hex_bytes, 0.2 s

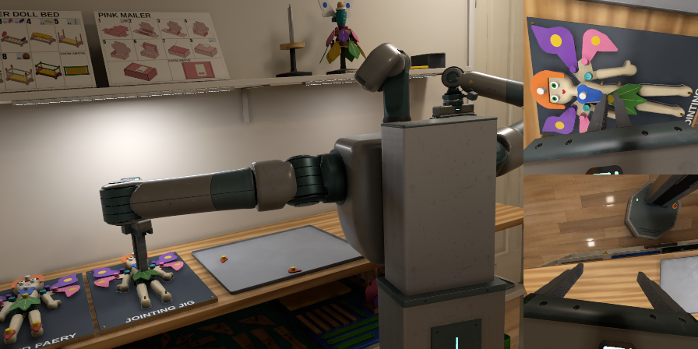R 648 245 1492, 0 100 0, -98 0 -19, 128. L -429 513 1329, 0 100 1, 65 0 -76, 15. Base. Camera 1356, -1 18 98, 100 8 0

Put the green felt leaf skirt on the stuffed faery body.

8017FC801800800800000806803824800800800F57800800800
